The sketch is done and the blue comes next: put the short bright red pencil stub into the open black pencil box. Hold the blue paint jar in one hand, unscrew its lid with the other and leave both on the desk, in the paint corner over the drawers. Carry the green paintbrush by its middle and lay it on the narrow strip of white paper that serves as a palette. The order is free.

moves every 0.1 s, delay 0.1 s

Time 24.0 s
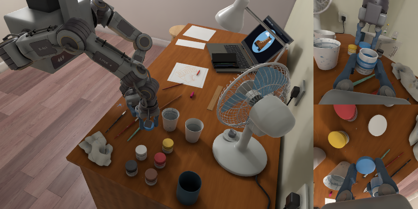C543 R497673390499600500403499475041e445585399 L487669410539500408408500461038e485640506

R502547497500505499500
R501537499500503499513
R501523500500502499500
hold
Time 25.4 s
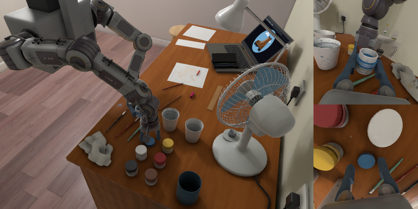C543 R497682389501600500401501489054e446590398 L487669410539500408408500461038e485640506

R496437508500524501500
R492441517500532501500
R487453528500539501500
R482467536500544501500
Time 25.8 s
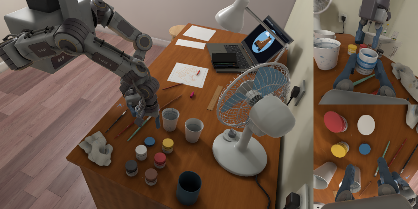C543 R496665392501600500401501515054e442579397 L487669410539500408408500461038e485640506

R479480542500546501500
R478489543500546501500
R480499540500541500500
R483507533500534500500e500501496
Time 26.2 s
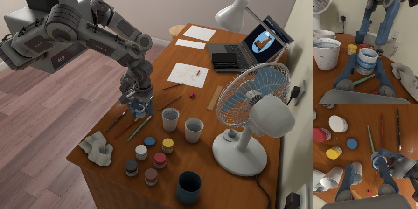C543 R490658405500600500420500560054e438570399 L487669410539500408408500461038e485640506

R488517523501523500500
R493523513501513501472
R497519505
R499512502500502500500
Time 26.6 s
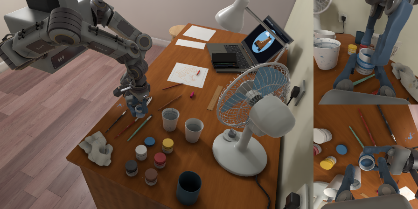C543 R486664412500600500438500578053e439573398 L487669410539500408408500461038e485639506

hold
hold
hold
hold
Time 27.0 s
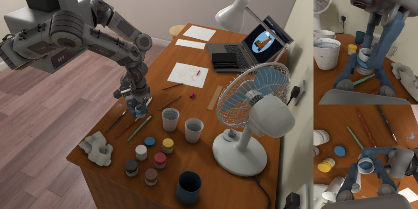C543 R486665412500600500438500579036e440573398 L487669410539500408408500461038e485639506

hold
hold
hold
hold
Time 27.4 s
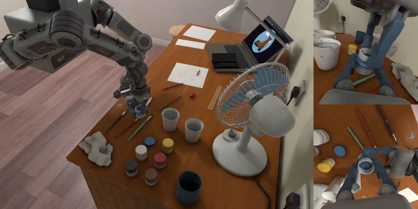C543 R486665412500600500438500579035e440573398 L487669410539500408408500461038e485640506

hold
L500500500500500500522
hold
hold
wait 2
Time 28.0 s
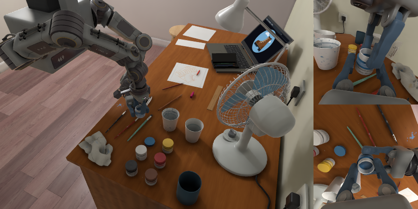C543 R486665412500600500438500579035e440573398 L487669410539500408408500461056e485640506

hold
L499500503
L497500507
L495500513
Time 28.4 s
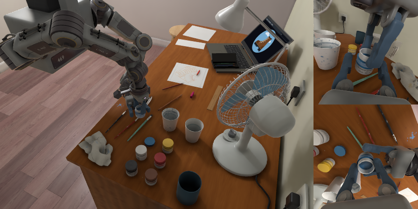C543 R486665412500600500438500579035e440573398 L487669411539500408408500461060e485639506

L493500517
R506501497500502500500 L491500520502501500500
R516502491500506500500 L490500521505502501500
R529508483500510500500 L491500520508504501500
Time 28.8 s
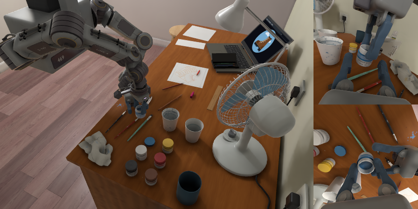C543 R488666411500600500440500580035e440574398 L484669417538502408407501462060e486639511

R541518476500513500500 L492500518511505502500
R540528476500513500500 L493500516513507502500e514476521
R530537483500510499500 L493499513515509503500e515470520
R517539491 L493500512516510503500
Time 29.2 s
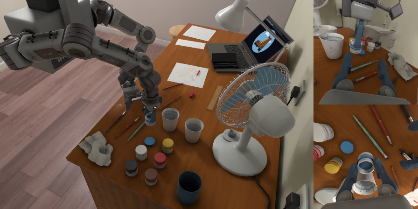C543 R498671405499600501450499587035e445583400 L482669422533513406406503467060e489634515

R508535496 L494499510516511503500
R503526498499501499519 L495500509516512503500
L495499508516512504500
L495500508516513504500
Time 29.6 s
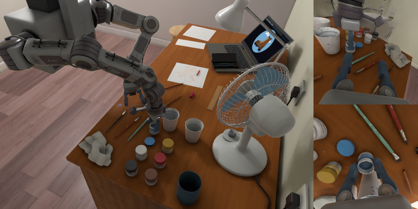C543 R501682403500600500453500588039e448596403 L479669425519532407402504481060e494620521

L495499508515513504500
R499492500 L496500508515514504500
R499475500 L496500508514514504500
R497462496500507499500 L503502502517517502466
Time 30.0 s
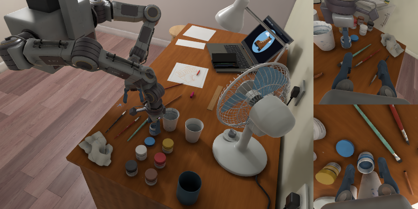C543 R501682403500600500453500588054e448596403 L478669428506545411400503495060e496611522

R492457490501517497500 L516507493522523497500
R485461483502530495500 L528512483527529493500
R479470476503542493500 L536515478529532491500
R475480473504550492500 L534517476526532493500
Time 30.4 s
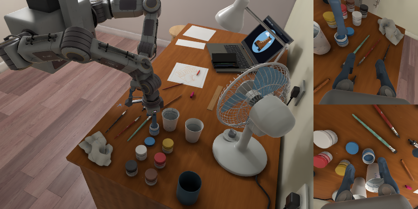C543 R498669400504600500473501596054e444585397 L483672425486565425403504522044e497599515

R472488472506554491500 L527519476522528496500
R472493471508556491500e465495444 L516521477515522498500
R471496471510556491500 L504523479509513499500
R472498470511555491500 L498521484
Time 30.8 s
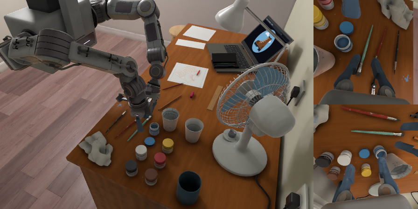C543 R489665389516599501538492592054e431579376 L491679417470581450414500552026e492597491

R472499471512555491500 L496514491
R472499471514555491500 L498507496
R472498471516555491500
R472499470518554491500
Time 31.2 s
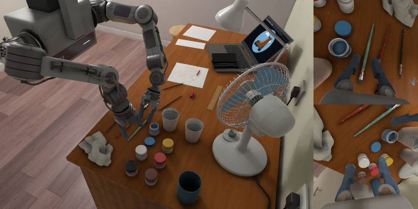C543 R481664381526596502578477558054e421580365 L490683414469582452415500553026e491599488

R472499470519553491500
R472499471520553492500
R472498471522552492500
R473498471523551493500e444523481
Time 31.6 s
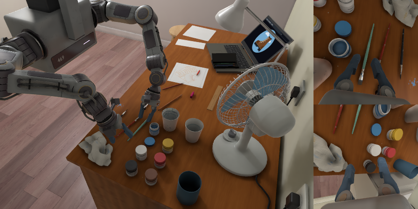C543 R472664372537593503593463499054e404584355 L490683414469582451415500553026e491600488

R474499472523548493500
R476499475521542494500
R480499480518535494500
R486499486513524496500
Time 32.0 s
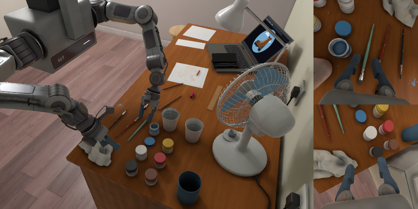C543 R463663363547588504575463445054e387591349 L490683414469582451415500553026e491600488

R493500492508514498500
hold
hold
hold
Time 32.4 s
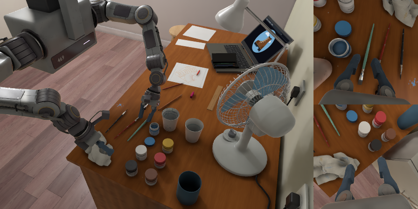C543 R461663360550587504563467430054e380595349 L490683414469582451415500553026e491600488

hold
L495508493500501500490
R500500500 L491516488500502500500
L490520488
L493519492
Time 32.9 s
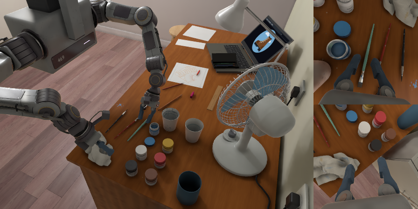C543 R461663360550587504563467430054e380595349 L489685413469582452416500554022e490601486

L497513497
hold
L500503500
hold
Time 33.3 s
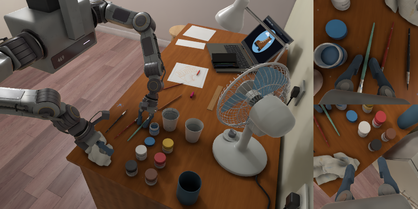C543 R461663360550587504563467430054e380594349 L487690411469582452416500555016e489605483

hold
L500501500
L500501500500500500492
hold
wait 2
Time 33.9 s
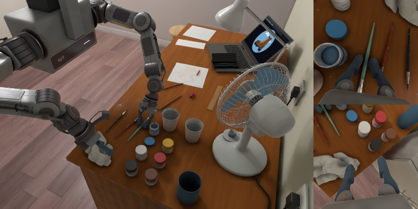C543 R461663360550587504563467430054e380595349 L487690411469582452416500555011e489606483

hold
hold
L499486500
L499470500
L501452501500499500500
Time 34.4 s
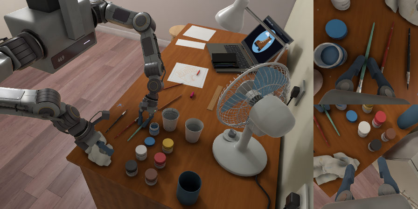C543 R461663360550587504563467430054e380595349 L487689411468582452416500555007e489605484

L503443504500498500500
L508441514501492500500
L514446525502486499500
L523461539502478499500
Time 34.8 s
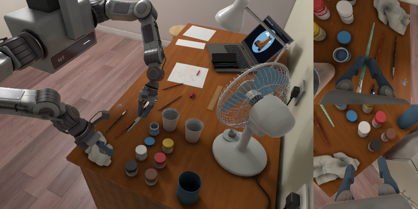C543 R461663360550587504563467430054e380595349 L489671413471582451414500550007e491589492

L529478549502472500500
L533491556501468500500
L535499559501466500500
L535502560500466500500
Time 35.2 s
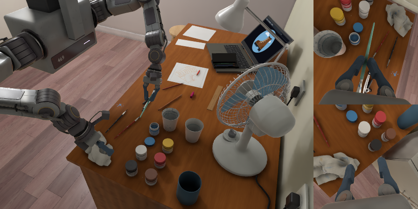C543 R461663360550587504563467430054e380595349 L496663426485583446404500527007e493583505

L536504561500466501500
L536504561500465501500
L536505561500465500500
L534505560500466500500
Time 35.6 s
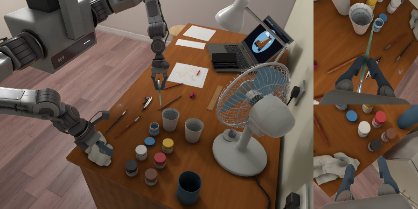C543 R461663360550587504563467430054e380595349 L508664445506583445401500489007e493583523

L532505557500468499500
L528504549499473499500
L523503539499478499500
L515502525499486499500
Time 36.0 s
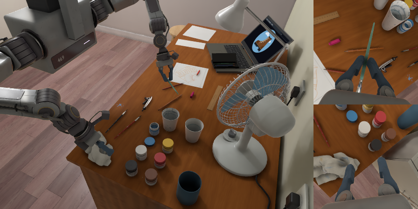C543 R461663360550587504563467430054e380595349 L519665463525583449410500456007e490584537

hold
hold
hold
L500500500500499500500
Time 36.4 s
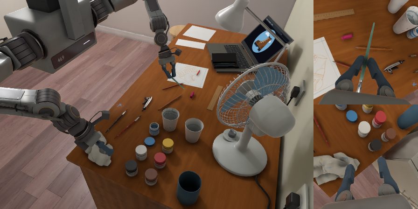C543 R461663360550587504563467430054e380595349 L522666469532582452416500445007e488585542

L500500500
hold
B500501500
B501508504
B502520510
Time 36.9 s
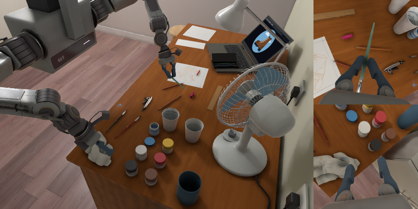C543 R461663360550587504563467430054e380595349 L522666469532582452417500444007e488585542

B503534517
B504546523
B505554527
B505558529
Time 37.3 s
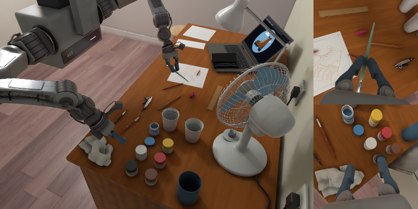C543 R475663378549587507567467434054e398595365 L530666491535582454420500440007e493585565

B505559530
B504556528
B504549525
B503539520
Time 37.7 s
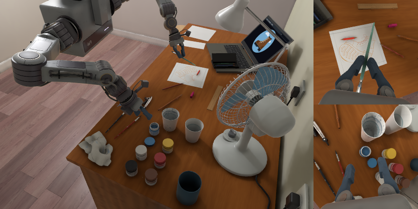C543 R494663405549587511572467439054e415594382 L540665521538582457425500434007e496585588

B502526514
B501512506
B502507503
B504514507
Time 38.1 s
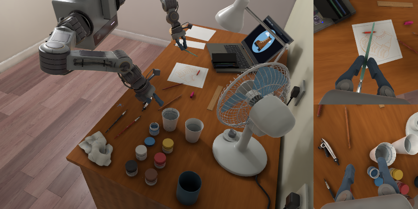C543 R503663421548587513575467442054e425594394 L544665539540582459428500430007e496585603

B508528515
B512541522
B514551526
B515557529
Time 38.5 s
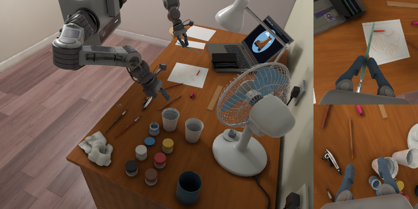C543 R515663436547587516578467446054e441595410 L549666557542582461432500427007e500585623

B515558530
B515556529
B513550525
B511541521
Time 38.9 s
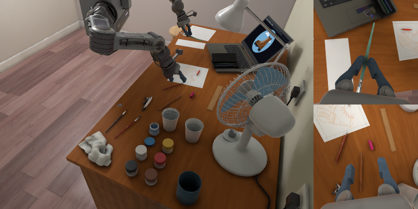C543 R532663464546587519582467453054e458594428 L557665587545582464438500422007e502585645

B508530516
B505517509
hold
hold
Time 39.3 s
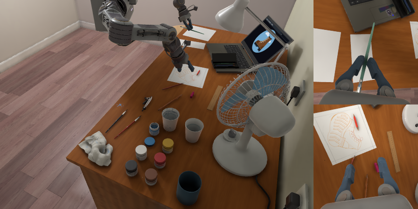C543 R542663483545587522584467457054e470594443 L560665607547582467442500419007e502585662

hold
hold
hold
hold
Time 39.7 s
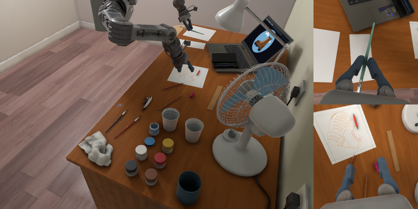C543 R541663482545587521584467457054e469595443 L560666606547582467442500419007e502585661

hold
L500514500500494500500
L501528501500488500500
L501541501500483500500
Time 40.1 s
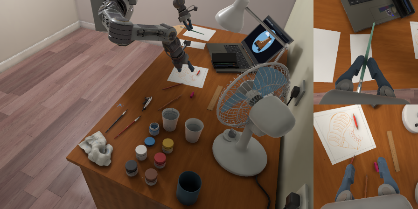C543 R541663482545587521584467457054e469595443 L560666606547582467443500418007e503585661

R500500500500500500468 L501547501500482500500
R503502504501500501500 L500545501500485500500
R506504508503499502500 L500539501500489500500
R510506513504499503500 L500530500
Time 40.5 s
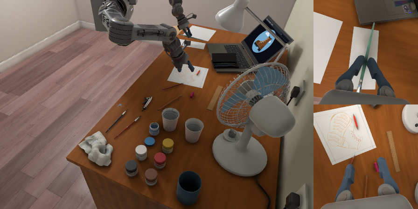C543 R542664483544587522584468457052e471594443 L561682606552582477460500408007e510594655

R512508516505498503500 L500522500500497499516
R514509519506498504500 L499514500
R515509520507498504500
R516510521507498505500
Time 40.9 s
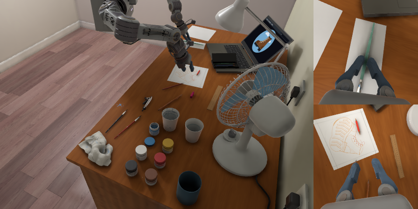C543 R546666488541587528586474457022e478593446 L561689606554582479464500407011e512598654

R515510521507498505500 L501497500
R516510522508498505500 L501482497500502500500
R516510522508498504500 L501467491502506499500
R516510522507498504500 L502462476506518497500
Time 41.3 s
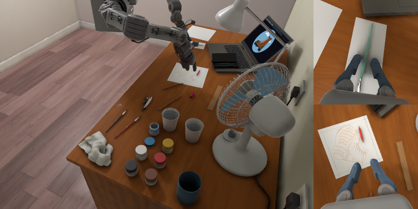C543 R551669495535587535588482457022e486594451 L561686606554582479463500407023e511595654

R516510522507498504500 L504466458511530493500
R516510521507498504500 L505477442514541489500
R516511520507498504500 L506485432516548486477
R515511520507498504500 L505491428517551483500
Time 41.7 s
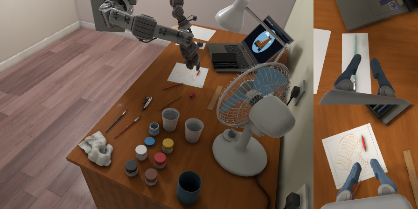C543 R556673502530585543590490458022e493597456 L562676593552580471435515425023e515589646

R514511519507498504500 L506493427517552481500
R513511517506498504500 L505494426517552478500
R511512515505499503500 L505494425516551476500
R508512511504499502500 L505494425515550474500
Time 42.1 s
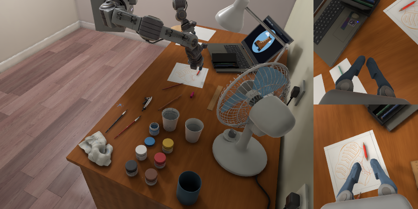C543 R561676508525583550591497459022e499600462 L564674570548577457412541476000e521587629

R506512508 L505494425514550472500
R503511505 L506495425513548470500
R502511502 L506498425512546469500
L508506429510540471500
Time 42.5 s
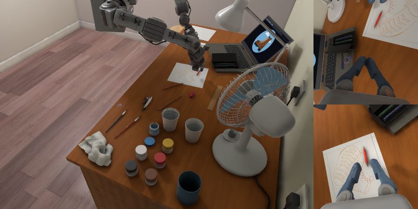C543 R563680510523582552592500460022e501603464 L566672546543571444430566529000e523589612

L510516436508533475500
L511523451505522482500
L510526466
L507520481
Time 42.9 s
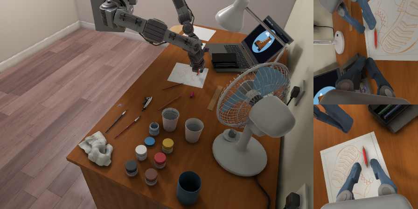C543 R563682510523582552592499460022e501604464 L568676528540566436461575553000e522597599

hold
hold
hold
hold
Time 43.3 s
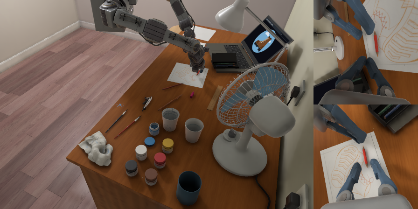C543 R563682510523582552592499460022e501604464 L570681523540564435467577555000e521605595

hold
R501504503 L500505495500501500500
R502507507500501501500 L501510492500502500500
R502510509500502501500 L501513492
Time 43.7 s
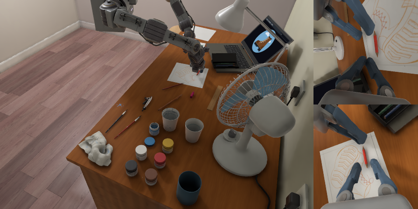C543 R563683511523582552592500460022e502604465 L570683522539564434467576555000e521606594

R502511510 L500514495500502500500
R501512509 L500512498500501500500
R501512507500501500500 L500511499
R501511504 L500509500
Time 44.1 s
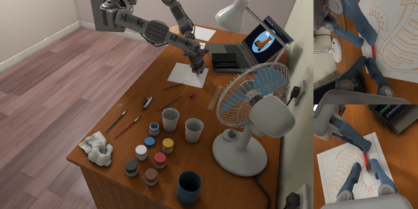C543 R563686514523582552591500458022e503606467 L570686521538564434468576556000e520610593

R500510502 L500507500
R501507500
hold
hold
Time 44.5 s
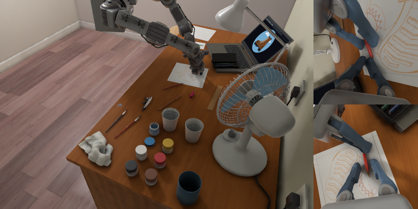C543 R564689514524582552591500458022e504608468 L570688521538564434468577556000e519613592

hold
R499500500500500500486
hold
hold
hold
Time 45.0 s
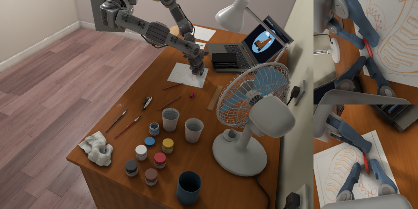C543 R564689514524582552591500458020e504608468 L570688521538564434468577556000e519613592

hold
hold
hold
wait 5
R499488500 L494486512501499501500
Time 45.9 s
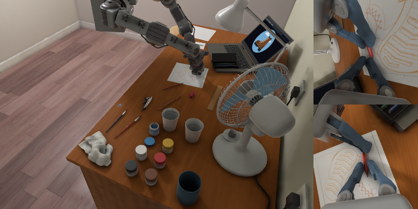C543 R564689514524582552591500458007e504608468 L570688521538564434468577556000e519613592

R501476500500502500500 L487472524501497502500
R511465505499510500500 L480464538503494503500
R522463510497520500500 L474464548505490505500
R534471516496532499500 L469468554507487506500
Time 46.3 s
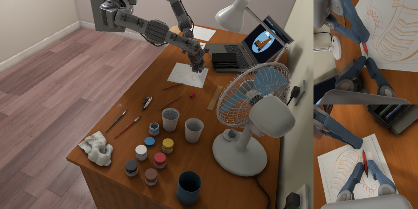C543 R565682515527582550588500453007e503603467 L566681529540567437464575556000e522597600

R543482520497541497500 L467471557508484507500
R548491523499546495500 L468474558508483507500
R550496524501548492500 L469476555508483507540
R550497524504547489500 L474480548507485505500
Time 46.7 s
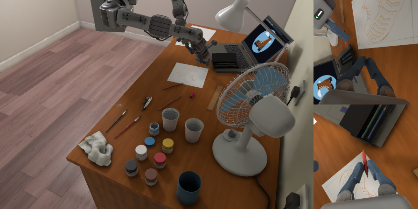C543 R577676520544583534565497424007e507603473 L558673545544573448451568555000e521583608

R548497523506545487500 L479484538505488504500
R541498520508539486500 L486490524
R533498516507531487500 L493494513502496501500
R521500510505520491500
